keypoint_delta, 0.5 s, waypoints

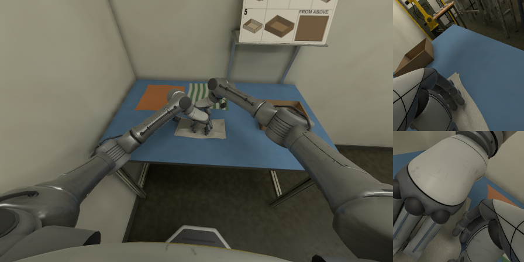R 24 598 584, -1 100 -5, -100 -1 8, 38, tips 14 21 135, 25 76 136, 6 74 135, -11 75 131. L 24 598 495, 3 100 0, -100 3 8, 43, tips 13 -17 134, 25 -77 136, 7 -76 135, -11 -73 132. Base. Head 5 50. Camera 1416, 0 77 64, 100 0 0

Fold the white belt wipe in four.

R500503500475500503527500499t501507499i500489499m500491500r500490500 L500503500522500498478501501t500498500i500512500m500509500r500512500 B500500500
